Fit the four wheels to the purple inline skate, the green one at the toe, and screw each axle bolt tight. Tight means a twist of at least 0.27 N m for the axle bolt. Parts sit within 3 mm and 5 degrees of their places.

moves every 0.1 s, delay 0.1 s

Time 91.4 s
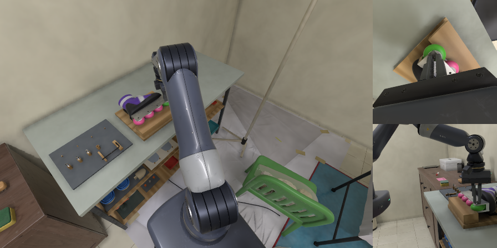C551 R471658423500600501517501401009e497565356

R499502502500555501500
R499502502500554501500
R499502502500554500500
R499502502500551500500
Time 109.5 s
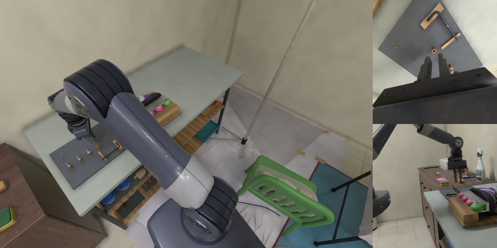C551 R393659353500600500546500411018e458560321

R488518490500492501500
R496512497
hold
hold
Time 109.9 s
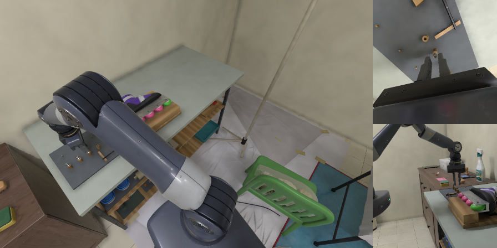C551 R388665348500600501555501416018e455562320

hold
hold
R500506502
R500510502
R500511501
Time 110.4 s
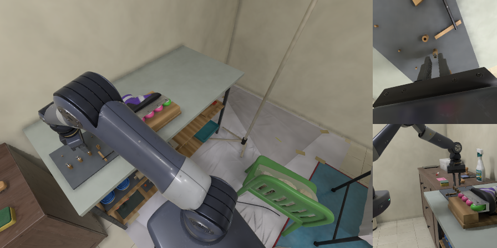C551 R388667348500600500554501416018e455563320

R500508501
R500506501
hold
hold
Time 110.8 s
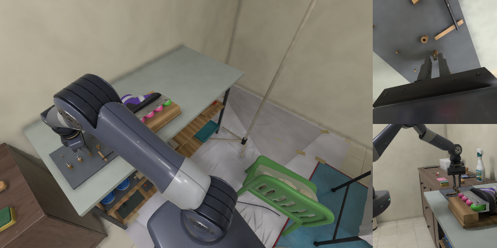C551 R388668348499600500554501416018e454564320

R501501501500500500482
hold
hold
hold
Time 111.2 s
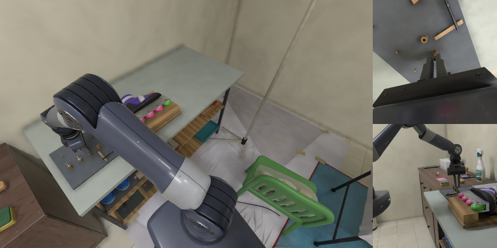C551 R388668348499600501554501416009e454564320

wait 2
R501492502499497500500
R501481502499494499500
R503471504500489500500
R508469508500484500500
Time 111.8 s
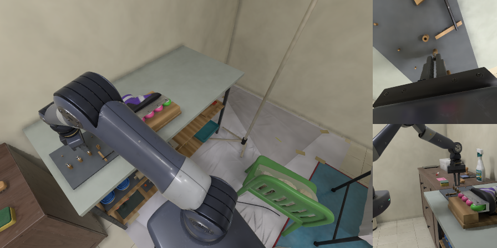C551 R389662348500600500559500420009e457560319

R517476516500482499500
R525487523499482499500
R529493526499482500500
R529495527500482500500
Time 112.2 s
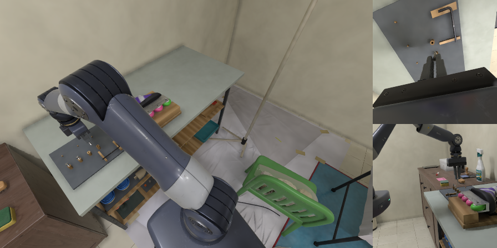C551 R397653355500600500579500438009e464555322

R529496526500482499500
R529495526500482499500
R529496527500482500500
R529496527500482500500
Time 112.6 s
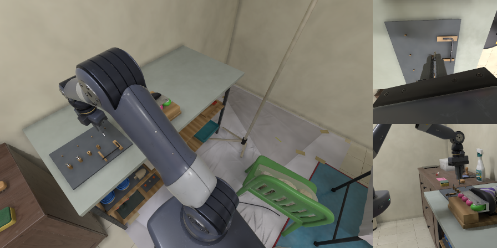C551 R409650366500600500592500461009e471552326

R530496527500481499500
R529495527500481499500
R528495527500482499500
R529495527500482500500
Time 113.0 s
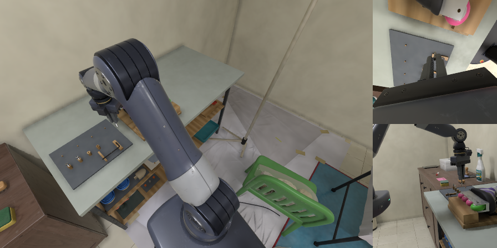C551 R421647377500600500599500488009e478550330

R529496527499482500500
R529498526499482499500
R529500527500482499500
R529500527500482500500
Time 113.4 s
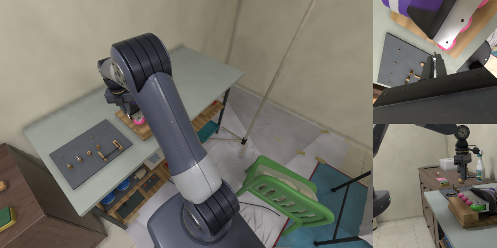C551 R434645388500600500599500516009e484550335

R529500527500482500500
R530501527500482499500
R529501527500482499500
R529501527500482500500
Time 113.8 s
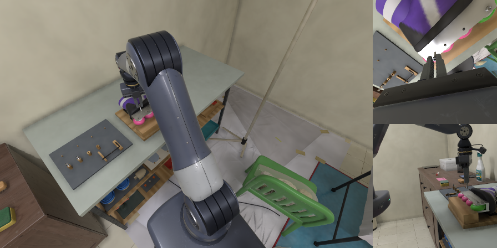C551 R446644399500600500591500541009e489551340

R529502527500482500500
R528503526500482499500
R521508520500486499500
R513512513500491500500
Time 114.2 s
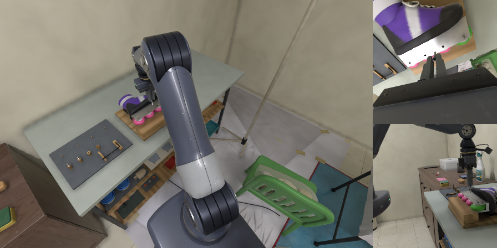C551 R458645410500600500577500564009e494554345

R505510507
R501505504500499500500
hold
hold
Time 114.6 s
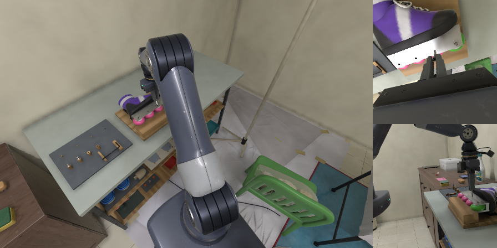C551 R461648412500600500573500568009e494555347

R500505501
R499509501
R499511501
R499510502
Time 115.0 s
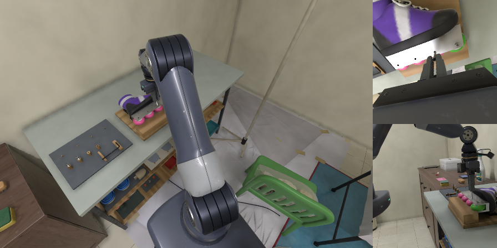C551 R460650412500600500573500568009e494556347

R500506502
R500503502
hold
hold
R500506502
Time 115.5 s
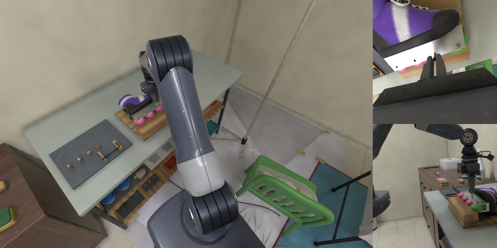C551 R460651412500600500573500568009e493557348

R500511502
R500514502
R500513501
R500511501
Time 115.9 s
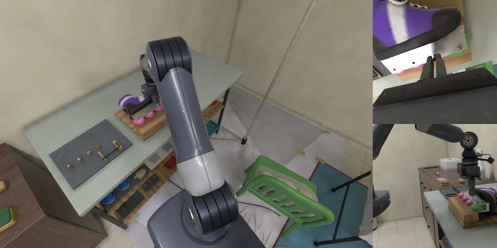C551 R461656412500600500573500568009e493558349

R500508502
R500505502
hold
hold
R499503502500522500500
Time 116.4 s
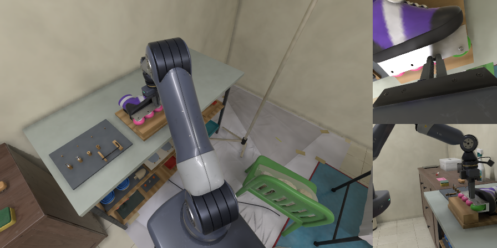C551 R461657412500600500573500568009e493559349

R499503502500545500500
R499503502500554500500
R499503502500555501500
R499503502500555501500
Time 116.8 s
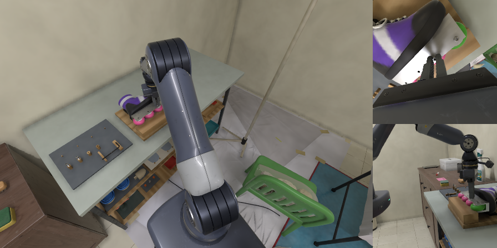C551 R461657412500600500599500512009e493559350

R499503502500555501500
R499503502500555500500
R499503503500555500500
R499503503500556501500
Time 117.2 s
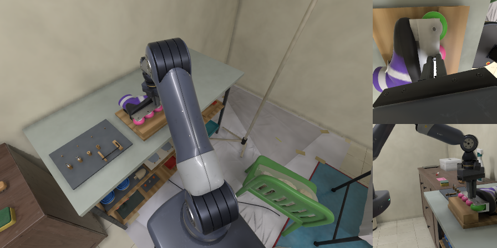C551 R460657412500600500577500436009e492559350

R499503503501555501500
R499503503501555500500
R499503503500556500500
R500503503500555501500
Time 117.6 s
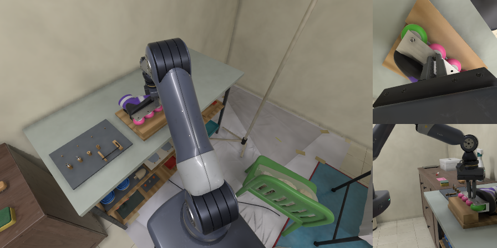C551 R460657412500600500506500400009e492559350

R500503503501555501500
R500503503501555500500
R500503503500551500500
R500502503500532500500
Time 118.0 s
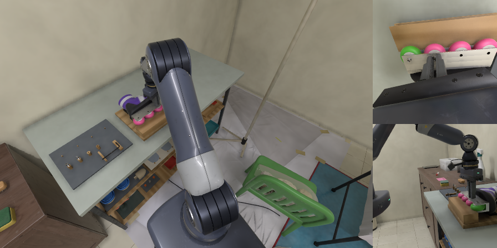C551 R460657412500600500432500427009e493559350

R500502503500512500500
hold
hold
R500502503501500500515
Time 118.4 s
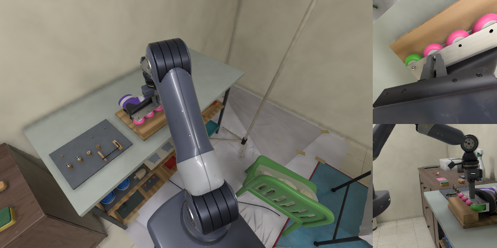C551 R461657412500600500419500442009e493559350

R500502503500500500506
hold
hold
R500502501500496500500
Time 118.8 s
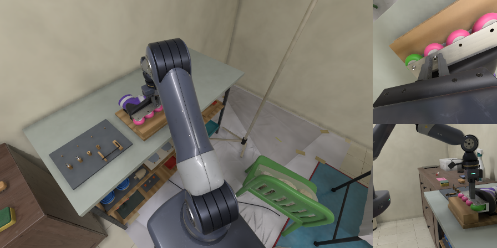C551 R461657412500600500419500442015e493559350

R500502501500477500500
R500502502500457500500
R500502502500447500500
R500502502500445500500
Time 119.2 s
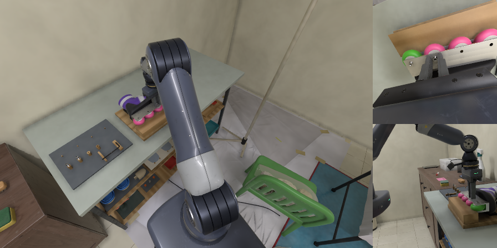C551 R461657412500600500451500413015e493559350

R499502502500446500500
R499502502499446499500
R500501502499446499500
R500501502500446500500
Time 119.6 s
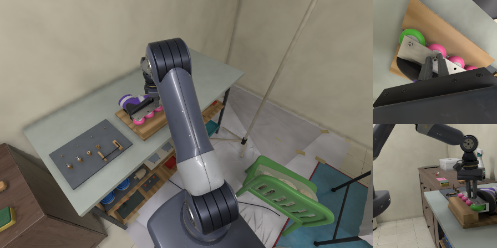C551 R460657412500600500529500404015e492559350

R500502502500445500500
R500502502499445500500
R500502502499445500500
R500502502500445500500
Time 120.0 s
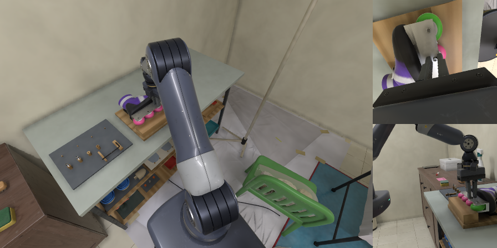C551 R461657412500600500590500456015e493559350

R500502502500446499500
R500502502500446499500
R499502502499446500500
R499502501499445500500
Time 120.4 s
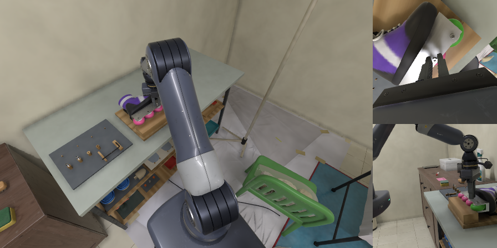C551 R461657412500600501594500534015e493559350

R500502502500445499500
R500501502500446499500
R500501502499446500500
R500502502499446500500
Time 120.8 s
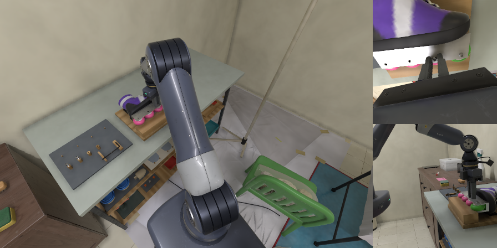C551 R460657412500600500539500592015e493559350

R500502502500446500500
R500502501500446500500
R500502501500445499500
R500502502500445499500
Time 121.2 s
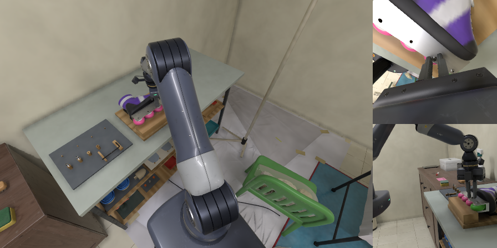C551 R461657412500600500461500592015e493559350

R499502502500446500500
R499502502499446500500
R500501502499445499500
R500501502500449500500
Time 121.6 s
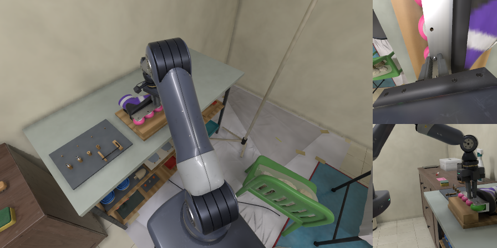C551 R460657412500600500406500534015e493559350

R500502502500468500500
hold
hold
R500502502500500500485
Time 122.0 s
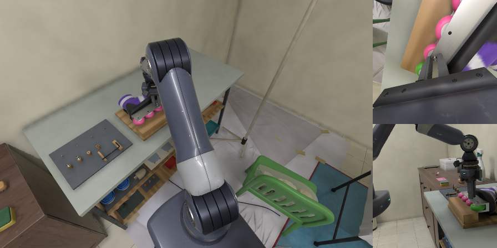C551 R461657412500600500400500496015e493559350

hold
hold
hold
R500502502500504500500
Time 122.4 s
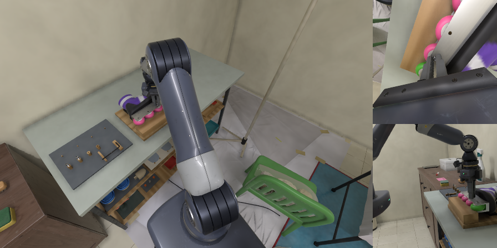C551 R461657412500600501400500496009e493559350

R500502502500523500500
R500502502500543500500
R499502502500552501500
R499502502500554501500
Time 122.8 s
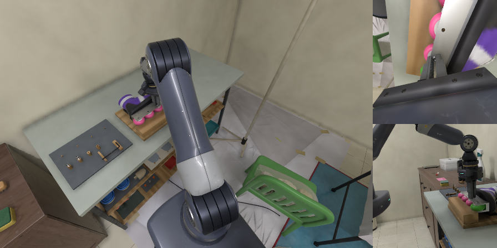C551 R461657412500600500408500538009e493559350

R499502502500554501500
R499502502500554500500
R499502502500554500500
R499502502500555501500
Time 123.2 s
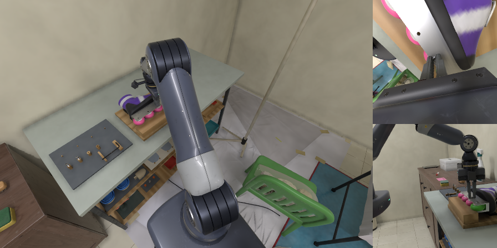C551 R461657412500600500464500593009e492559350

R499502502500554501500
R499502502500554501500
R499502502500554500500
R499502502500555500500
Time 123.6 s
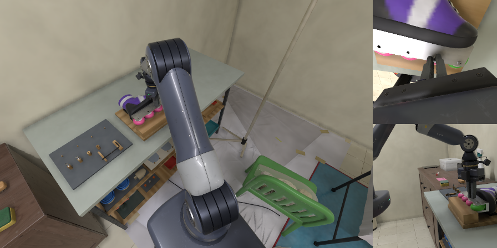C551 R461657412500600500543500590009e492559350

R499502502501554501500
R499502502501554501500
R499502502500554501500
R499502502500555500500
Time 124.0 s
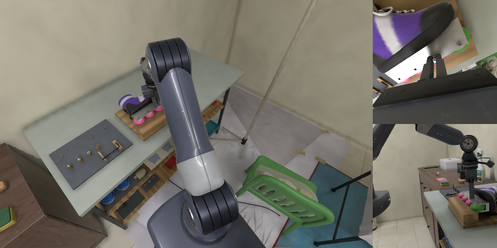C551 R461657412500600501595500531009e493559350

R500502502500555501500
R500502502500554501500
R500502502500555501500
R500502502500554500500
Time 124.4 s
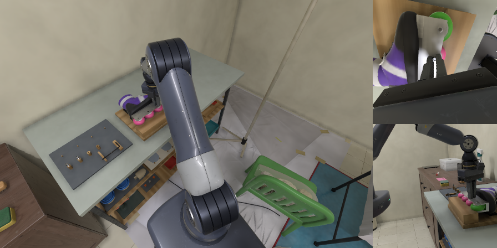C551 R461658412500600500588500452009e493559350

R500502502500555500500
R500502502500554500500
R500502502500555500500
R500502502500555500500
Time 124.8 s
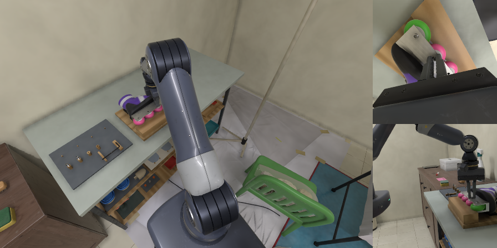C551 R461658412500600500525500403009e493559350

R500502502500554500500
R500502502501554500500
R500502502501554500500
R500502502500551500500
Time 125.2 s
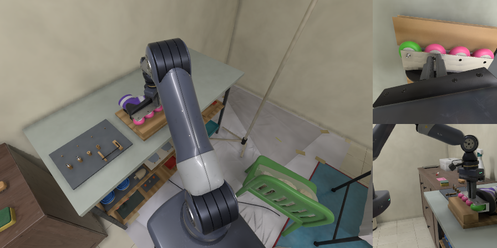C551 R461658412500600500447500415009e493559350

R500502502500532500500
R500502502500511500500
hold
hold
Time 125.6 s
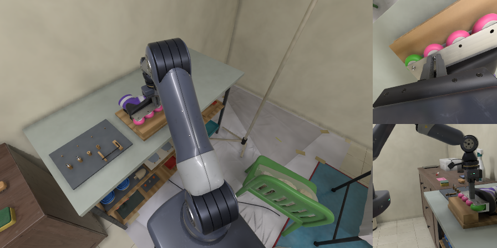C551 R461658412500600500419500442009e493559350

R500502502500500500515
R500502502500500500506
hold
hold
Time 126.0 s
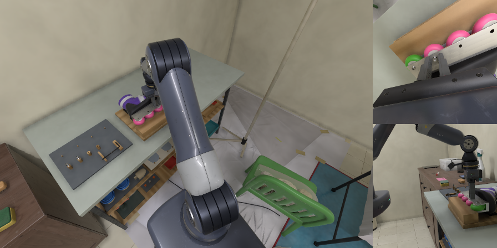C551 R461658412500600500419500442016e493559350

R499501502500487500500
R499501502500465500500
R500502502499450500500
R500502502499445500500
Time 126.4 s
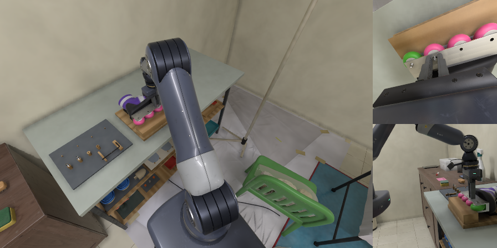C551 R460657412500600501443500418015e493559350

R500502502500444500500
R500502501500444500500
R500502502499444499500
R500501502499443499500
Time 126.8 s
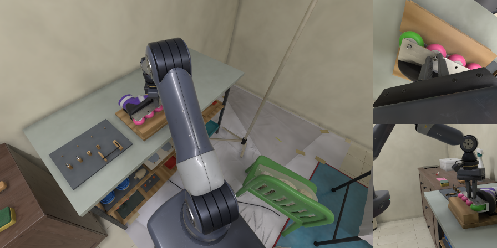C551 R461658412500600500522500402015e493559350

R499502502500444500500
R500502502500445500500
R500502502499444500500
R500502502499443500500
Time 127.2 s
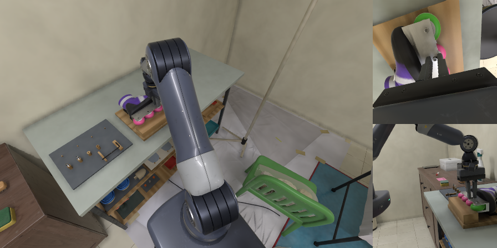C551 R461658412500600501587500451015e493559350

R500502502500444499500
R500502502500444499500
R499501502499444500500
R500502502499444500500
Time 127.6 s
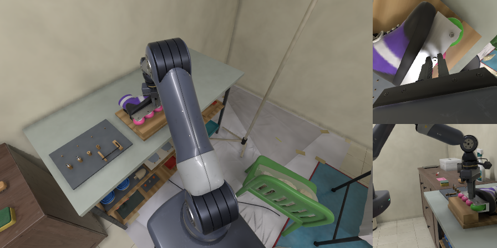C551 R460658412500600500595500532015e493559350

R500502502500444500500
R500502501500444499500
R500502502500444499500
R500502502499444500500
